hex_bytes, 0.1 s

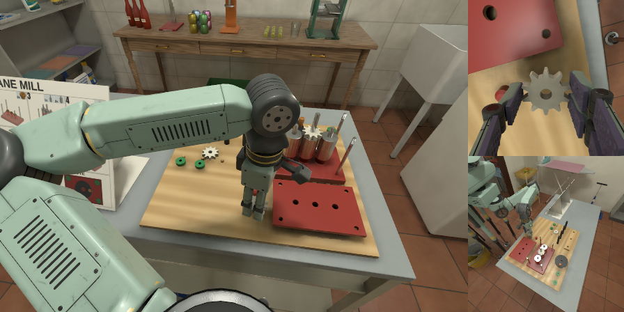R 53 418 279, 0 100 0, -41 1 -91, 49. Base. Head -10 45. Camera 493, 0 70 71, 100 0 0

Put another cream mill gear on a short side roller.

80B7B06E8800800800A74800800800800800
